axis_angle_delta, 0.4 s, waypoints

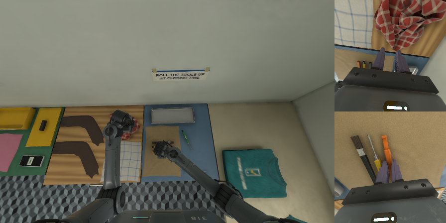R 269 34 18, 0 0 -100, -100 -1 0, 13. L 412 237 115, 0 0 -100, 100 0 0, 30. Base. Head 0 69. Camera 216 0 919, 36 0 -93, 0 -100 0

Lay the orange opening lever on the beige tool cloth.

right position: 0.0 0.0 0.0; rotation: -0.15 -0.01 0.99 0.2; gripper: 2.8
left position: 0.0 0.0 0.0
base: 0.0 0.0 0.0
